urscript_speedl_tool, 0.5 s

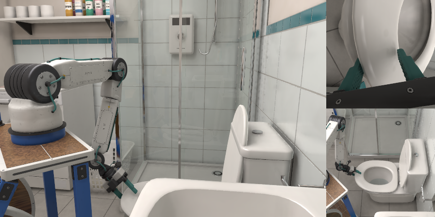R -159 644 1084, 68 73 -10, 72 -68 -11, 60. Camera 1117, 0 21 98, 100 1 0

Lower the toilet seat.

speedl(in_tool([-0.002, -0.043, 0.034, 0.00, 0.00, 0.00]), a=5)
rq_move(118)
